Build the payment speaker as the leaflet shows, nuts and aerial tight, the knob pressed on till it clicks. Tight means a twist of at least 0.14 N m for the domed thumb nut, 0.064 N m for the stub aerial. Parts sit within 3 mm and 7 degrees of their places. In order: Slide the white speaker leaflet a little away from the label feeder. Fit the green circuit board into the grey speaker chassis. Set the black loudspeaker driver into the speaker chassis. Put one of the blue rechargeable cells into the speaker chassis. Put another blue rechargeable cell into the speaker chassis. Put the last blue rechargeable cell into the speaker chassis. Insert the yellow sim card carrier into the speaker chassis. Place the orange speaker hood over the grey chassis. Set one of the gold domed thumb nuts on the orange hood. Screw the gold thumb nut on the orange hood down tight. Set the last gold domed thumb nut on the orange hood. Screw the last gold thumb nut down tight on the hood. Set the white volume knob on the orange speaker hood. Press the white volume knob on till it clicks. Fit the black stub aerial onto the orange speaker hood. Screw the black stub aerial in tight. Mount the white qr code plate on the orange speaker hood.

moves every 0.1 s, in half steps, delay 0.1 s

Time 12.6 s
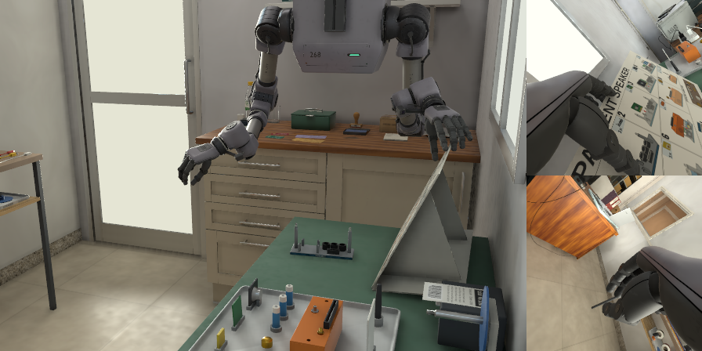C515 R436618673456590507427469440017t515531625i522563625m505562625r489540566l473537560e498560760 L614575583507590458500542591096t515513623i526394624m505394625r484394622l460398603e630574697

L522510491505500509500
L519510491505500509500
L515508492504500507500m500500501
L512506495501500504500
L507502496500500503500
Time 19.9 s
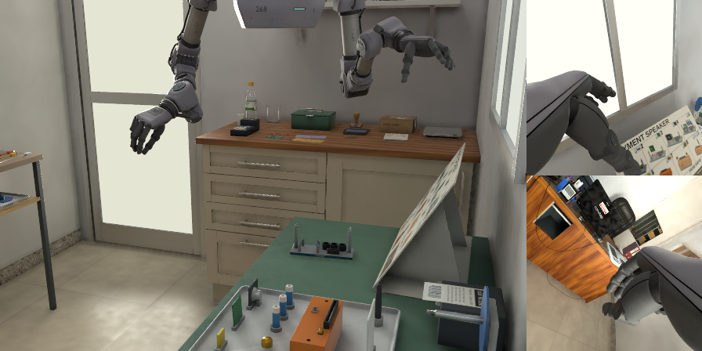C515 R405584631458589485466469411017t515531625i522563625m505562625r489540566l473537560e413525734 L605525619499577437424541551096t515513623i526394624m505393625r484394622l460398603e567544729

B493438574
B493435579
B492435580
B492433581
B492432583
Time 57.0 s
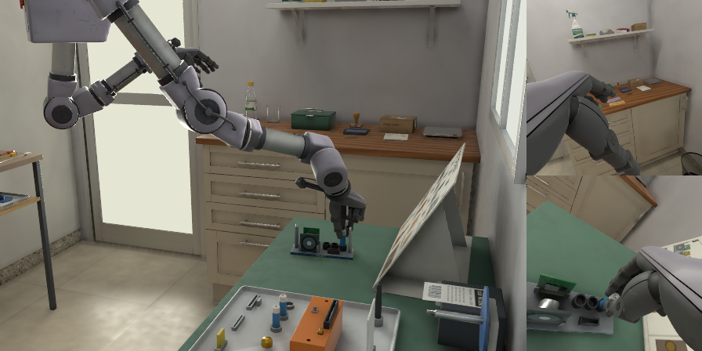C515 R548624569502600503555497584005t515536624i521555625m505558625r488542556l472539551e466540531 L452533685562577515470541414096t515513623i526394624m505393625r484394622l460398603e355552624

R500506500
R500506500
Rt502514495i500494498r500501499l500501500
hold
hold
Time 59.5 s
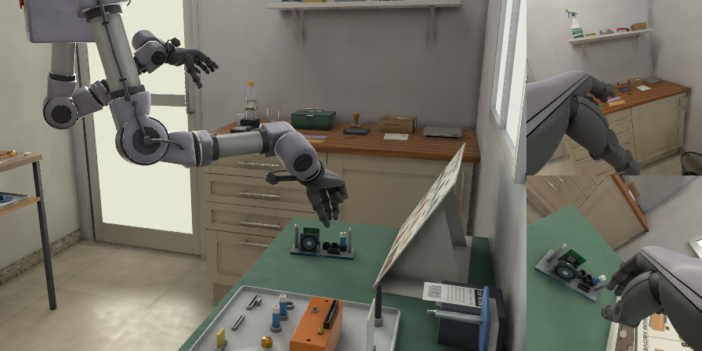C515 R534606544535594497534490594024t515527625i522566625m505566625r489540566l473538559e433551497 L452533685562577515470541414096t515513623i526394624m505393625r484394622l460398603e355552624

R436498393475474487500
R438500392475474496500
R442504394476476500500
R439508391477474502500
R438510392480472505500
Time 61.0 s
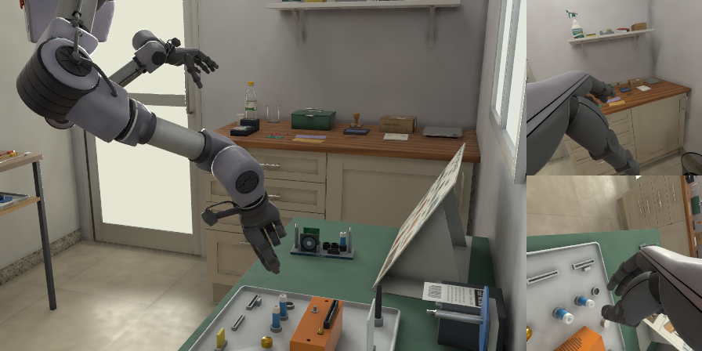C515 R503610488542590485486523596024t515527625i522566625m505566625r489540566l473538559e428518447 L451533684562577515470541414096t515513623i526394624m505393625r484394622l460398603e355552623

R533534486522500558500
R526536490521500554500
R514536498514500536500
R506532503506500516500t500503500i500498500m500498500
R499534501t500506500i499495500m500495500
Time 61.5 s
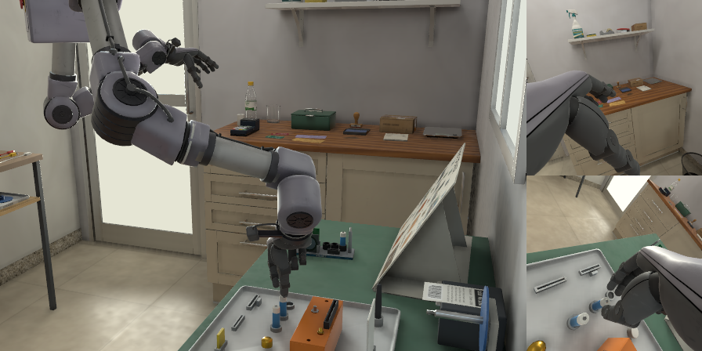C515 R508620485501600500481500598024t515527625i522566625m505566625r489540566l473538559e446532465 L452533685562577515470541414096t515513623i526394624m505393625r484394622l460398603e355552623

R499532501t500506500i499494500m500495500
R501520501t500506500i499494500m500495500
R500506500t500506500i499494500m500495500
Rt500506500i499494500m500494500
Rt500500499i499494499m500499499
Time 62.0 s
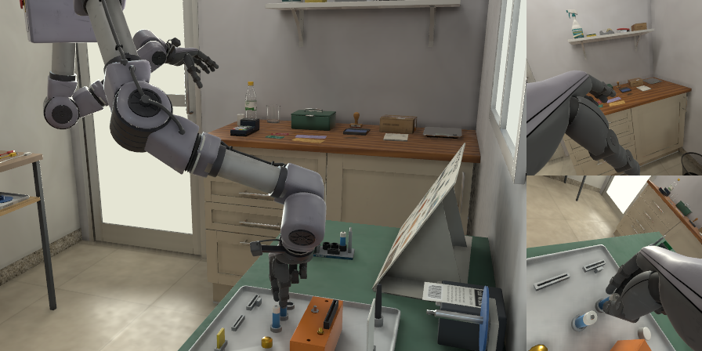C515 R507626485500600500481500598009t515535625i521558626m505560626r489540566l473538559e448534469 L452533685562577515470541414096t515513623i526394624m505393625r484394622l460398603e355552624

Rt500503499i500495500m500498499
Rt501510497i500498499m500495498r500500499
Rt502515496i500497498m500493498r500500497l500500497
Ri500497498m500493497
Ri500496498r500500497
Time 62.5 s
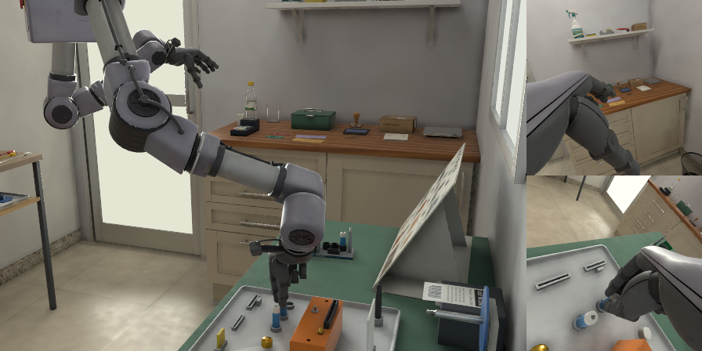C515 R507626485500600500481500598005t515537625i521555625m505559626r489540564l473538558e448534469 L452533685562577515470541414096t515513623i526394624m505393625r484394622l460398603e355552624

Rt500511496m500492496r500500497l500500498
Rl500500498
Rr500500497l500500498
Rl500501498
R500498500r500501497l500501498
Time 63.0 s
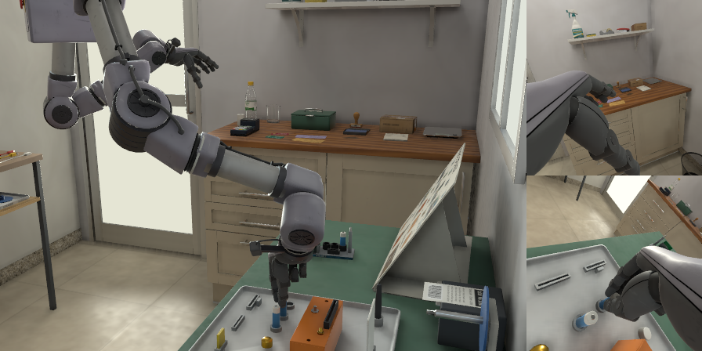C515 R507626485500600500481500598005t515537624i521554625m505559626r489540560l473538554e448534469 L452533685562577515470541414096t515513623i526394624m505393625r484394622l460398603e355552624

R501476501
R505452506500502497500r500501498l500501498
R515450535501508483500
R526462574504514469500
R532472601510518464500t501512496r500501499l500501499
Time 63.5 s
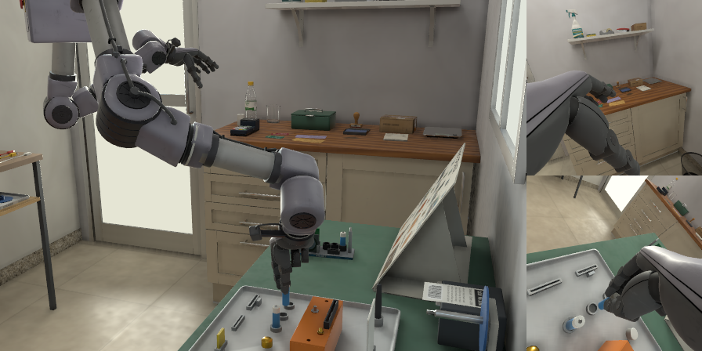C515 R510617491509600500485502599005t515537624i521554625m505559626r488542557l472539552e441531461 L452533684562577515470541414096t515513623i526394624m505393625r484394622l460398603e355552624

R540480607515518463500t501514496i500496499m500491496
R544484609519520470500t501515495i500495498m500490495r500501499
R545488610522520480500
R547492609523518487500t501515495
R548496610524518494500t500511497i500498500m500492497
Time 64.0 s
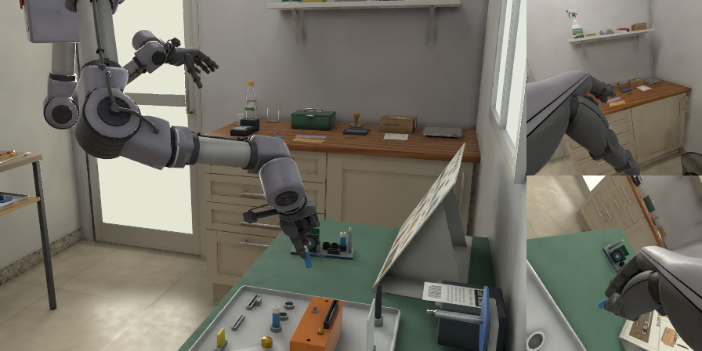C515 R522612520534593511502488599004t515537625i521554625m505559626r488543556l472540551e435541473 L452533684562577515470541414096t515513623i526394624m505393625r484394622l460398603e355552623

R548500607524518503500t501512496i500497499m500491496
R548502607522518510500
R548506607516518518500t501513496m500490496
R550510609511520528500t501515495i500495498m500489495
R548510604507520534500
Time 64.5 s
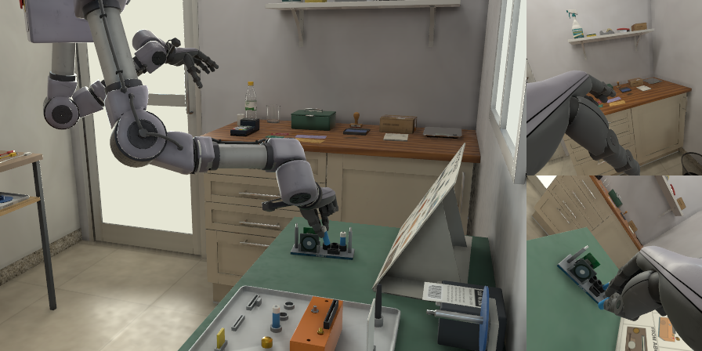C515 R535613550528593523521471593005t515537625i521554625m505559626r488543556l472540551e446549501 L452533685562577515470541414096t515513623i526394624m505393625r484394622l460398603e355552623

R546514596502518536500
R532522565499512525500
R514530530498506513500
R501526507
hold
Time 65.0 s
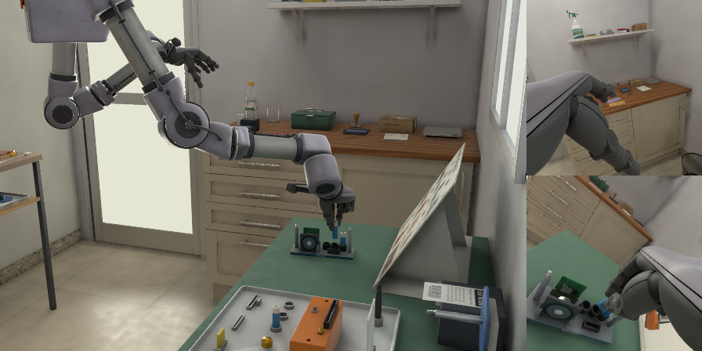C515 R542619568509597522538476589004t515537625i521554625m505559626r488543556l472540551e459545519 L452533685562577515470541414096t515513623i526394624m505393625r484394622l460398603e355552623

Rt500513495i500497499m500490495
Rt500511497i500498500m500491496
hold
hold
R501500499
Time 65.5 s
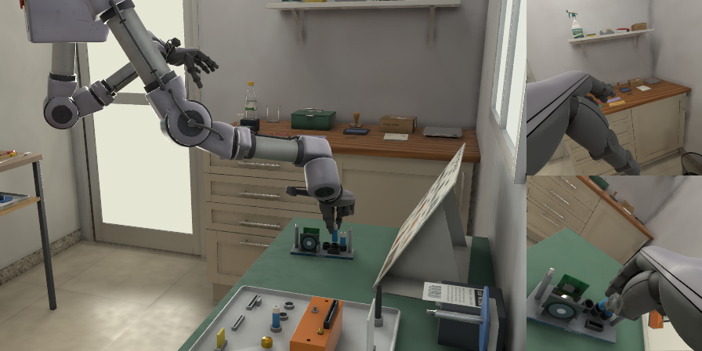C515 R542619568509597522538476589005t515537625i521554625m505559626r488543556l472540551e459545519 L452533685562577515470541414096t515513623i526394624m505393625r484394622l460398603e355552624

hold
R501500499
hold
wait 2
R503504500501500504500
R504506502501498510500
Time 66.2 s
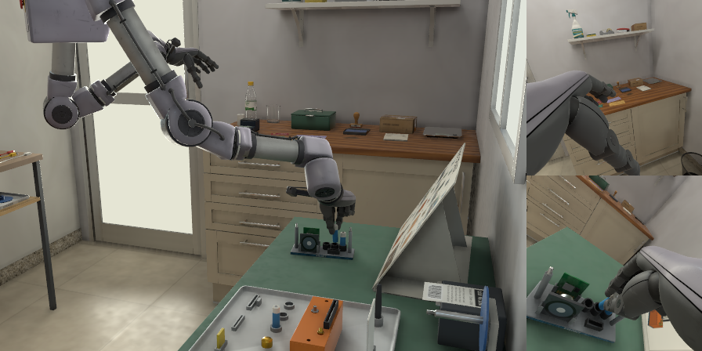C515 R542620568509597522538476589005t515537625i521554625m505559626r488543556l472540551e460544519 L452533685562577515470541414096t515513623i526394624m505393625r484394622l460398603e355552624

R504506502
R500506500500498503500
R496508498499500501500
R500504500497500503500
R503504506488500505500
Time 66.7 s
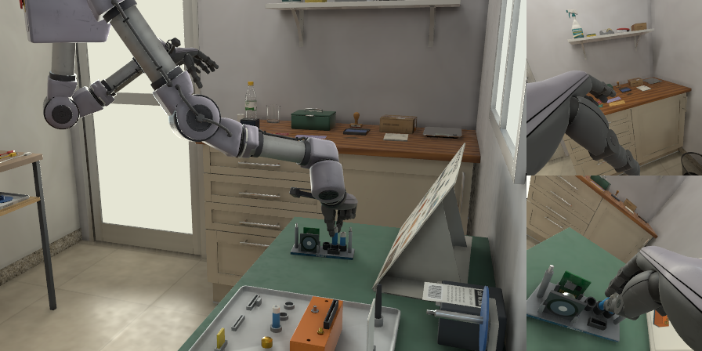C515 R542621568504598522538478590005t515537625i521554625m505559626r488543556l472540551e464542521 L452533685562577515470541414096t515513623i526394624m505393625r484394622l460398603e355552624

R505504512480500507500
R505506514477500510500
R505506512477500510500t501513495i500497498m500490495
R505504509481500509500t501512496i500497499
R503506506488500505500t501513495i500497499
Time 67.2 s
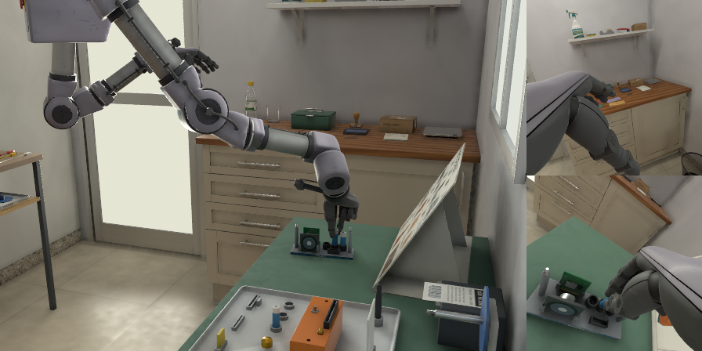C515 R543623570496600504539498592005t515537625i521554625m505559626r488543556l472540551e469538530 L452533685562577515470541414096t515513623i526394624m505393625r484394622l460398603e355552623

R501508504t500511496i500498499m500491496
R500510500497500500500
R501506499
hold
hold
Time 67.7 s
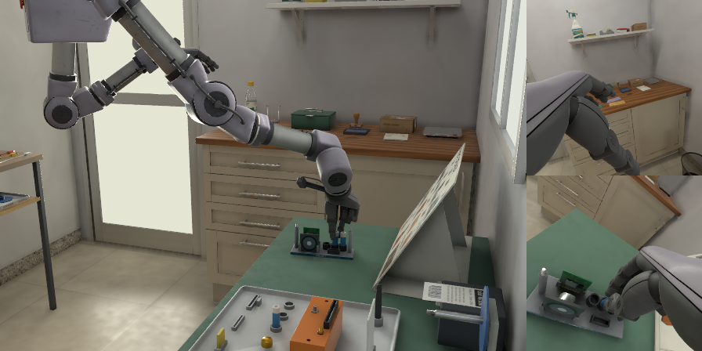C515 R544625570495600500539502592005t515537625i521554625m505559626r488543556l472540551e471536532 L452533685562577515470541414096t515513623i526394624m505393625r484394622l460398603e355552624

Rt500509497m500493497
Rt500503499i500499500m500497499
Rt500499500i500501500m500501500
hold
Ri500501500m500501500
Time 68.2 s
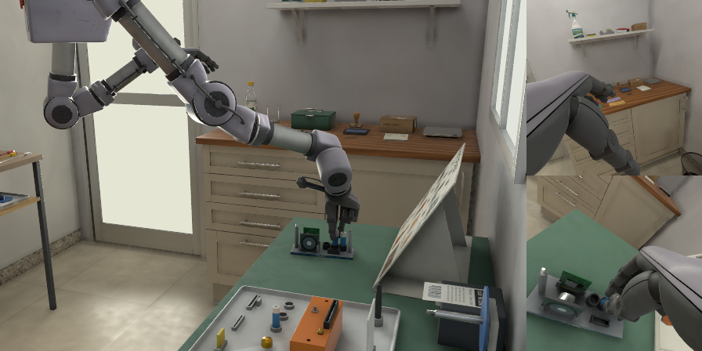C515 R543625570495600500539502592008t515535625i521555625m505561626r488543556l472540551e471536532 L452533685562577515470541414096t515513623i526394624m505393625r484394622l460398603e355552624

Rt500499500i500502500
Rt500497500i500503500m500502500
Rt500493499i501508500m500506499r500499502l500499502
Ri501508500r500498506l501498505
Rt500497500m500502500r500497507l501497506
R500498500t500499501i500503501m500499500r500498506l500499505
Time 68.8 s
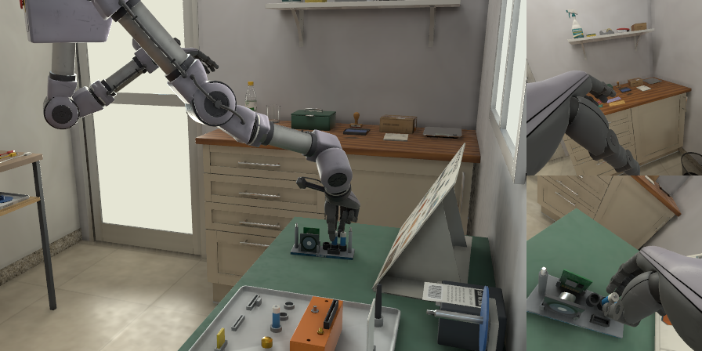C515 R544625570495600500539502592021t515529624i522563625m505567625r488541560l473538554e471536532 L452533685562577515470541414096t515513623i526394624m505393625r484394622l460398603e355552624

R499476499501500499500t500498501i500503501m500499500r500500504l500500504
R495450491500498494500m500501500r500500503
R479450462498494483500i500501500m500501500
R462466434497490473500r500500501
R449476414496486466500
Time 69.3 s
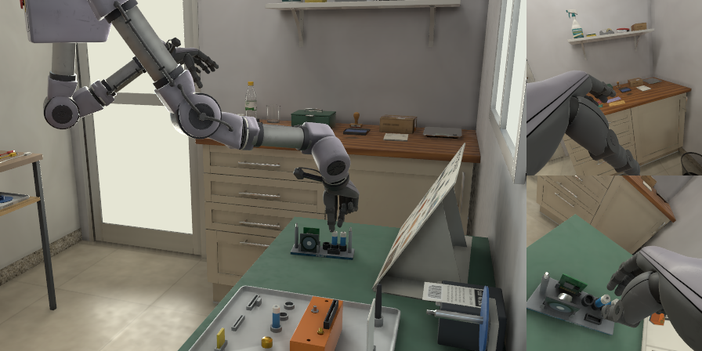C515 R541616565504600499537499593024t514527625i522566626m505566626r489540566l473538559e455547522 L452533685562577515470541414096t515513623i526394624m505393625r484394622l460398603e355552624

R444478399494482460500
R441480392489482464500
R441482389485482471500
R442484388480482478500
R444488387478482485500
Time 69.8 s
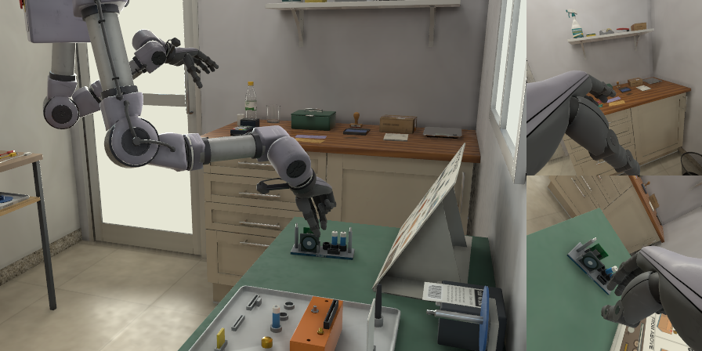C515 R527610537535593493521500598024t514527625i522566625m505566626r489540566l473538559e430550491 L452533685562577515470541414096t515513623i526394624m505393625r484394622l460398603e355552624

R445492385478482493500
R445494385477482499500
R446496387480482502500
R444502387481480503500
R446504387484480503500
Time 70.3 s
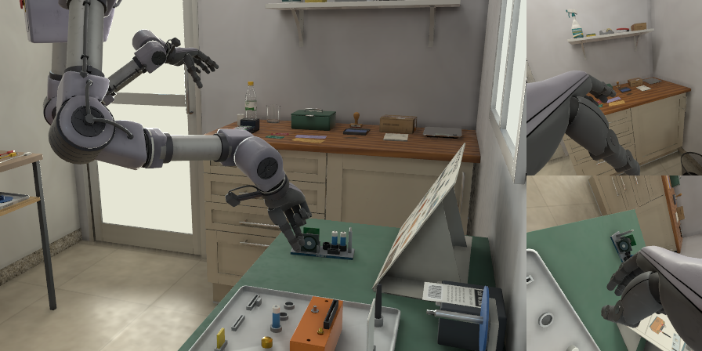C515 R513608505542589482504518598024t514527625i522566625m505566626r489540566l473538559e422533460 L452533685562577515470541414096t515513623i526394624m505393625r484394622l460398603e355552624

R448506388487480504500
R454506401490482504500
R464506424493488504500
R477504451494492503500
R490502480
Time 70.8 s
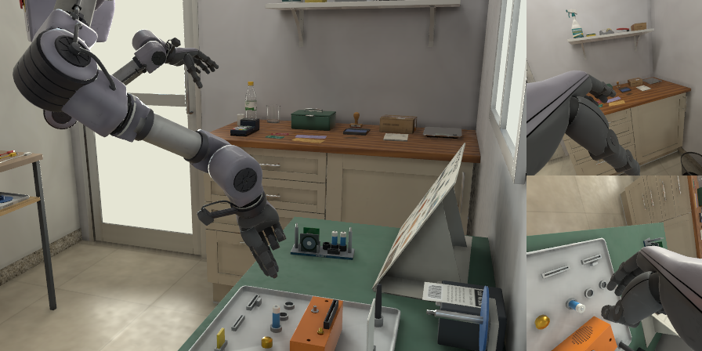C515 R501609480542588479488528595024t514527625i522566625m505566626r489540566l473538559e426510441 L452533684562577515470541414096t515513623i526394624m505393625r484394622l460398603e355552624

R497500494
hold
hold
R509514492510500520500
R519526483519500539500
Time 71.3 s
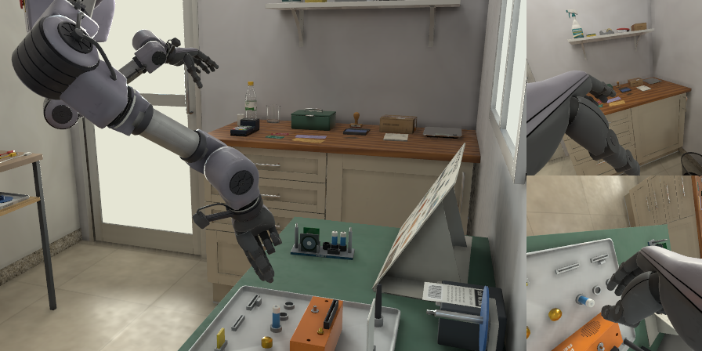C515 R500610478540589479487528595025t514527625i522566625m505566626r489540566l473538559e429510442 L452533685562577515470541414096t515513623i526394624m505393625r484394622l460398603e355552624

R528524483523500547500
R523528487524500548500
R519534491523500544500
R511534498516500526500
R503534500t501504500i500497500m500497500
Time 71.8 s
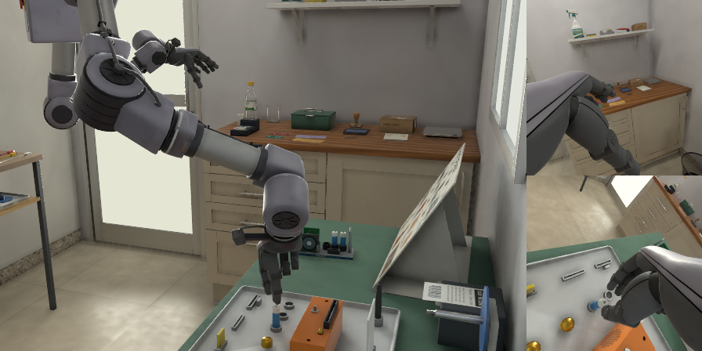C515 R504619474502600499481501598025t514527625i522566625m505566626r489540566l473538559e445527459 L452533685562577515470541414096t515513623i526394624m505393625r484394622l460398603e355552623

R497534500500500503500t501507500i499495500m500494500
R500532500t500507500i499495500
R501518501t500507500i499494500m500494500
Rt500506500i499494500m500494500
Rt500506500i499494500m500494500
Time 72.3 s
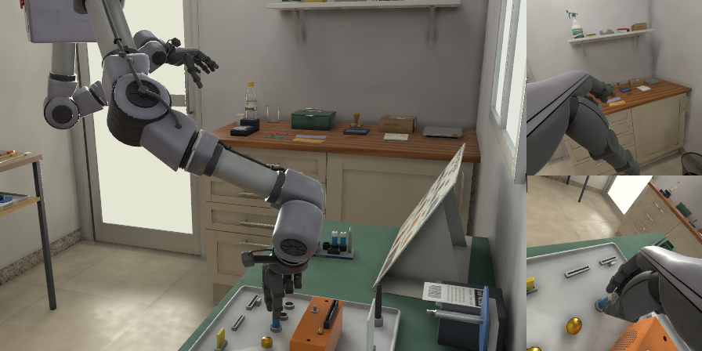C515 R504625475500600501481500598010t515535625i522560626m505560626r489540566l473538559e449531465 L452533685562577515470541414096t515513623i526394624m505393625r484394622l460398603e355552624

Rt500504498i500498499m500498499
Rt501510496i500497498m500497497r500500499l500500499
Rt502516494i500494497m500495496r500500497l500500497
Rt502517494i499492497m500493496
Rt501515495r500500497l500500498
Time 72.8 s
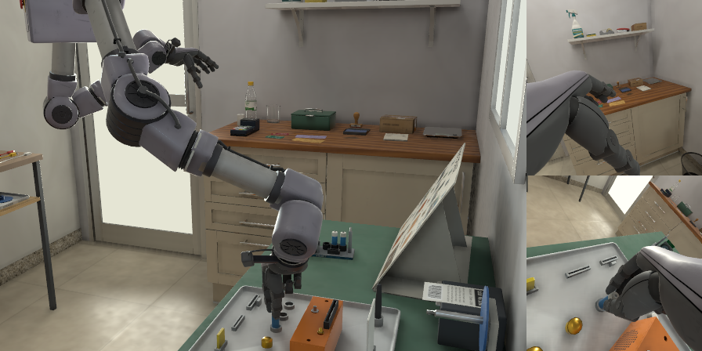C515 R504626474500600500481500598006t515537624i521558625m505558625r489540564l473538557e448531465 L452533685562577515470541414096t515513623i526394624m505393625r484394622l460398603e355552624

R501482501r500500497l500500498
R504452507499502499500l500500498
R514444533494506487500r500500497l500500498
R524454578492514473500
R529468613492520467500m500493497r500501497l500501498
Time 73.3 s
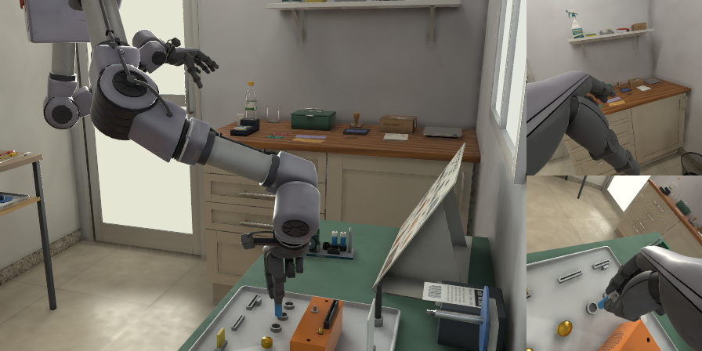C515 R507617480507600496484505599006t515537624i521558625m505558625r489540560l473538554e440525455 L452534684562577515470541414096t515513623i526394624m505393625r484394622l460398603e355552624

R535474625493522466500
R541476627497522470500
R543478625503522479500r500501499l500501498
R547480627506522486500
R547484627507522493500
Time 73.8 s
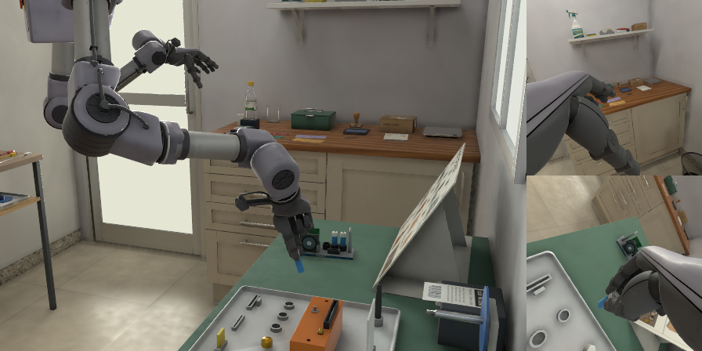C515 R517610513529595490506509599006t515537624i521558625m505558625r488541557l472539552e431541472 L452533685562577515470541414096t515513623i526394624m505393625r484394622l460398603e355552623

R547490624508522500500r500501499l500501500
R546494623507520507500
R547496624502522514500
R550498627497522521500
R551502626491522529500
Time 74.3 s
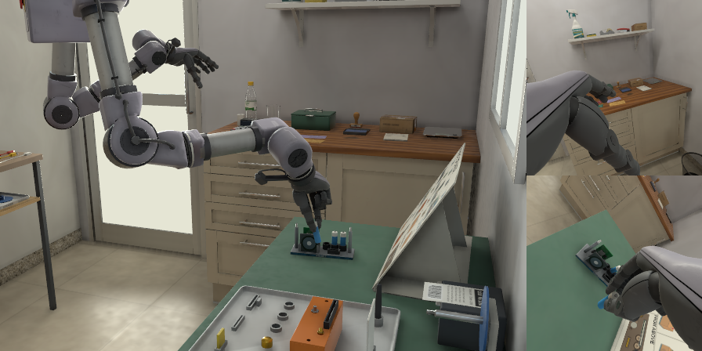C515 R530608546521597489527505596006t515537624i521558625m505558625r488543556l472540551e441552511 L452533685562577515470541414096t515513623i526394624m505393625r484394622l460398603e355552623

R553506625487522536500
R543516604487518533500
R528530569490512522500
R512544535495506512500
R505550514498502504500
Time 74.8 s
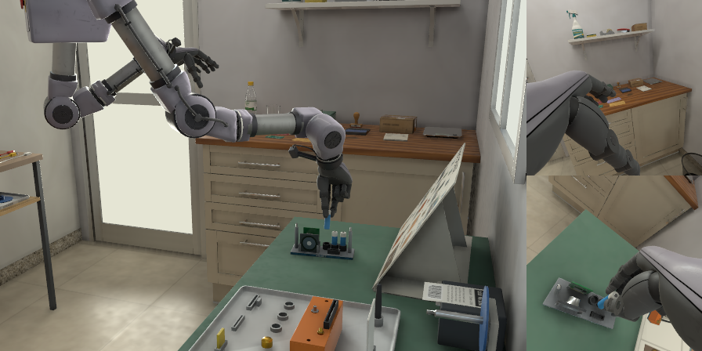C515 R539613573492597478538523590006t515537624i521558625m505558625r488543556l472540551e463539539 L452533685562577515470541414096t515513623i526394624m505393625r484394622l460398603e355552623

R501540504
hold
hold
hold
R500504497501502501500
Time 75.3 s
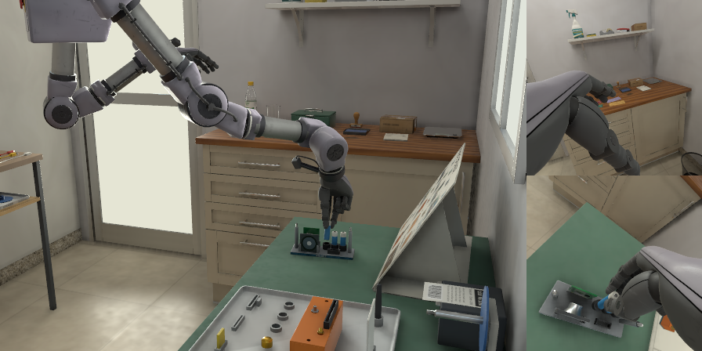C515 R539619574491597478538524589006t515537624i521558625m505558625r488543556l472540551e465538541 L452533685562577515470541414096t515513623i526394624m505393625r484394622l460398603e355552624

R500508497504502502500
R502508496
R500508497503500500500
R500508500
R500508500501500499500
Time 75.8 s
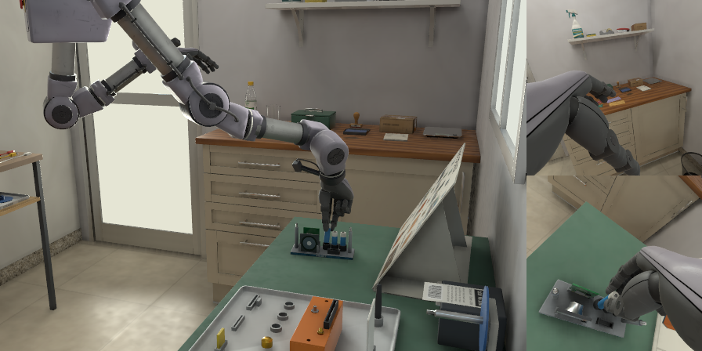C515 R539621573490598481538522590006t515537624i521558625m505558625r488543556l472540551e467537540 L452533685562577515470541414096t515513623i526394624m505393625r484394622l460398603e355552624

R500504497507500496500
R498504491516500494500
R494506487522500491500
R494508487523500490500
R495508488522500491500
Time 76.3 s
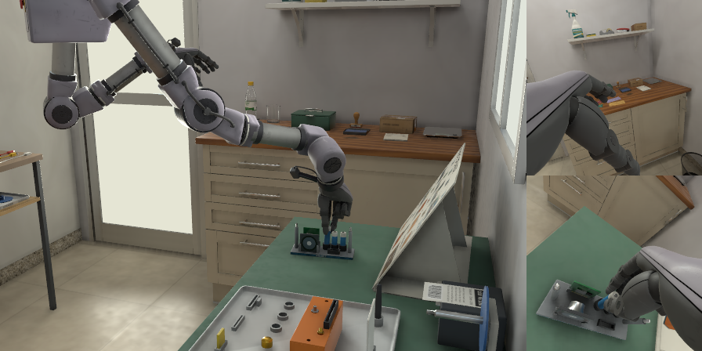C515 R539623572495600493539509592006t515537624i521558625m505558625r488543556l472540551e462542533 L452533684562577515470541414096t515513623i526394624m505393625r484394622l460398603e355552624

R496508493516500494500
R499508496507500496500
R500508500
R500508500
hold
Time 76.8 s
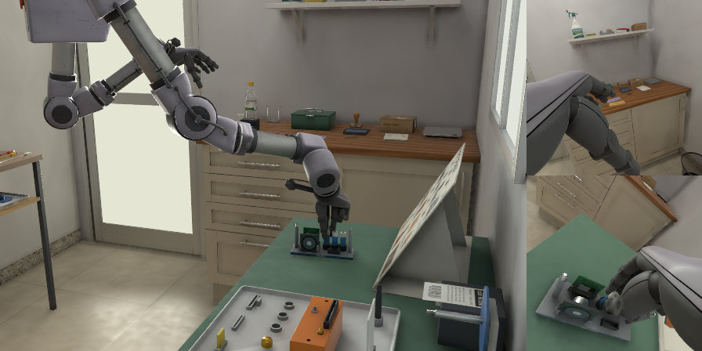C515 R538625571499600502539498592006t515537624i521558625m505558625r488543556l472540551e461543529 L452533685562577515470541414096t515513623i526394624m505393625r484394622l460398603e355552624

hold
hold
Rt501509497i500495498m500496498
Rt500502500i500499500m500499500
Rt500499500i500501500m500501500
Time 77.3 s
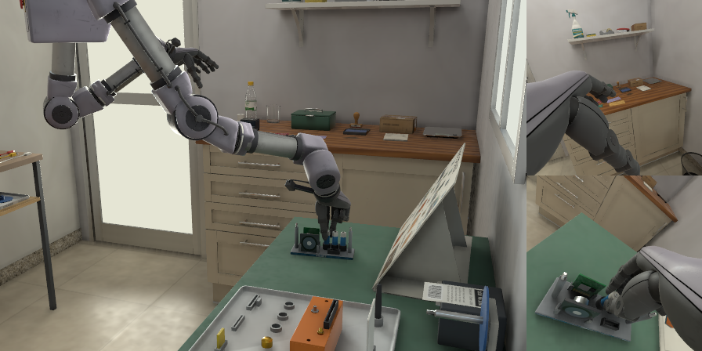C515 R539625571499600502539498592007t515537624i521558625m505558625r488543556l472540551e461543529 L452533685562577515470541414096t515513623i526394624m505393625r484394622l460398603e355552624

hold
Rt500500499i500501500m500501500
Rt500499500i500501500m500501500
R500500500t500496500i500504500m500504500
Rt500493500i501506500m500507500r500499504l500498503
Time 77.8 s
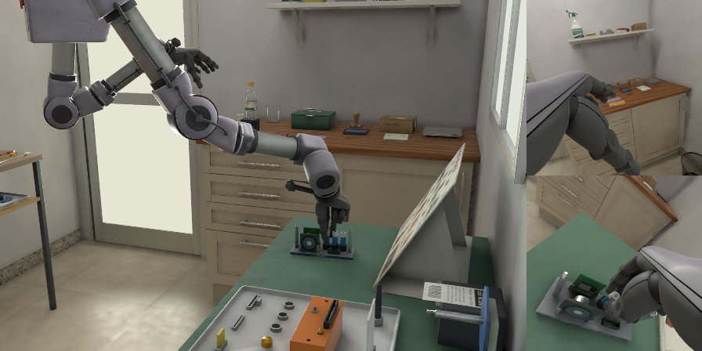C515 R538625571499600502539498592012t515534625i522561625m505561625r488543556l472540551e461543529 L452533685562577515470541414096t515513623i526394624m505393625r484394622l460398603e355552624

Rt500495500i500504500m500504500r500499505l501498505
Rt500498500m500501500r500499505l501498506
R500492500r500499505l500499505
R500476500r500499505
R500468500r500499504
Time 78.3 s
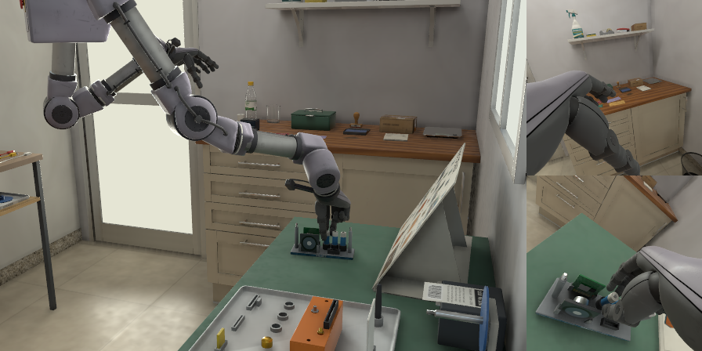C515 R538623571500600502539498592021t515529625i522565625m505565625r489541564l473538559e460544529 L452533685562577515470541414096t515513623i526394624m505393625r484394622l460398603e355552624

R499480499l500500501
R500494500
hold
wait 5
Rt500499500i500501500
Rt500493501i501509502m500494496
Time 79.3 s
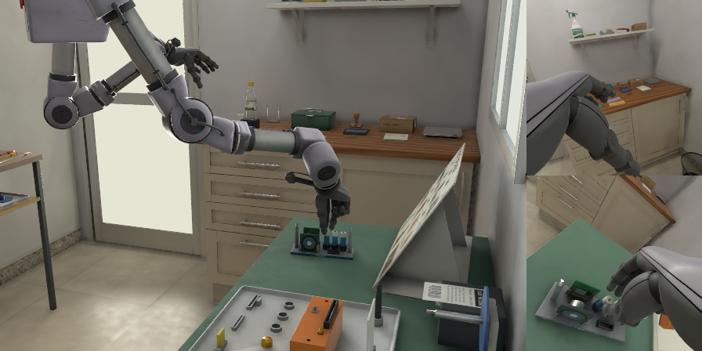C515 R538620571499600502539498592021t515529625i522565625m505565625r489540566l473538559e459544528 L452533685562577515470541414096t515513623i526394624m505393625r484394622l460398603e355552624

Rt500479502i502523503m500482480
Rt500467500i503533500m500481465
Rt501467497i503529497m500489461
Rm500497472
hold
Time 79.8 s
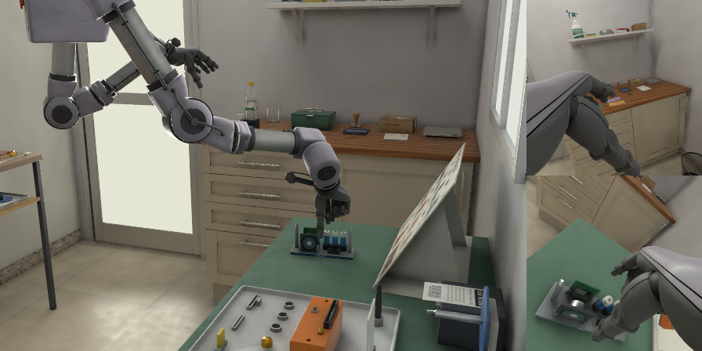C515 R538620571499600502539498592067t515491624i526603625m505544580r489540566l473538559e459544528 L452533685562577515470541414096t515513623i526394624m505393625r484394622l460398603e355552624

R499500501t500496499m500499494
hold
hold
R496478493500506506500t500508502i500498501
R491458481497516511500t500512502i500494501
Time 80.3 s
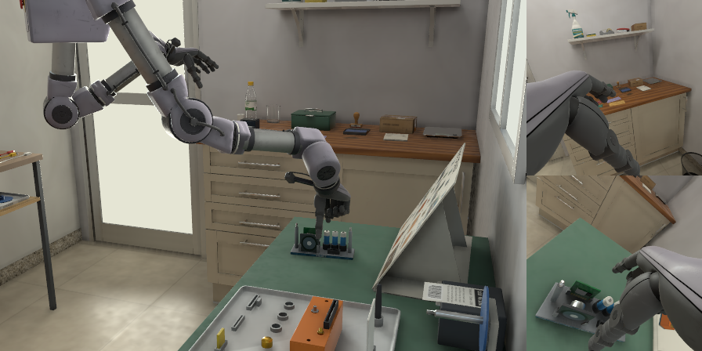C515 R538618570498600502541499591070t515489623i526604625m505543575r489540566l473538559e457545528 L452533685562577515470541414096t515513623i526394624m505393625r484394622l460398603e355552624

R478464458492534521500t500512501i499491501
R465478437488550532500t500510500i499490500
R459490427487558539500t499509500i499490500
R460494426487560539500t499510500i499490500
R459494424485564537500t500511500i499490500
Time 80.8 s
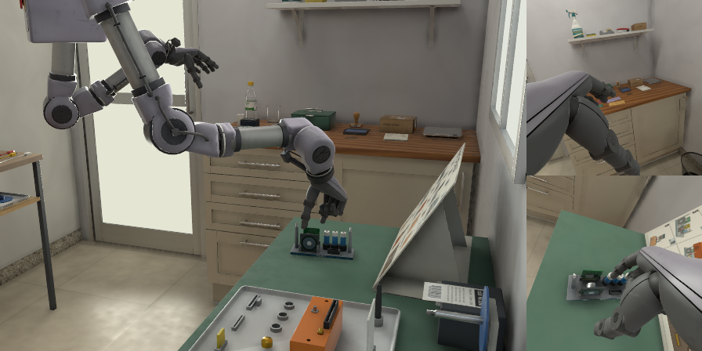C515 R528612554470595499573524564044t515507625i524588626m505543575r489540566l473538559e449549519 L452533685562577515470541414096t515513623i526394624m505393625r484394622l460398603e355552624

R457496423484564533500t500510500i499490500
R457496426483564529500t500509500i499490500
R456496424480568526500t500503500
R454498423479568522500t501502499i500495499m500500499
R454498423478568517500t500497500i500498500
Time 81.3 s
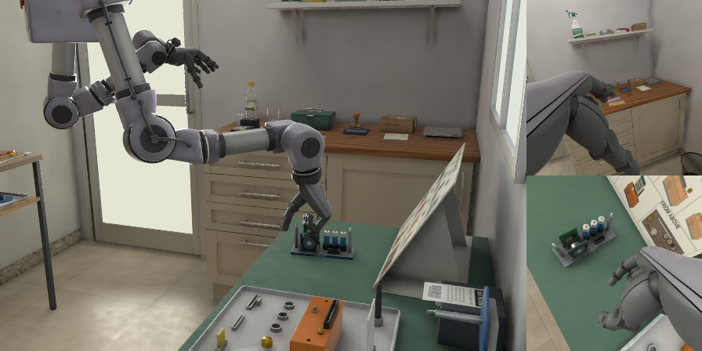C515 R515611534449585511586551505026t515518625i523575626m505543574r489540566l473538559e440551506 L452533685562577515470541414096t515513623i526394624m505393625r484394622l460398603e355552624

R453498424478568512500t500501500i500497500
R452500425478570506500t499500500i500500501
R452502425477568499500t500507499i499494499r500500499l500500499
R451502428478566493500t500502500i500499500m500500501r500500501l500499500
R451502431477566486500t500501500i500498499r500500501l500500501
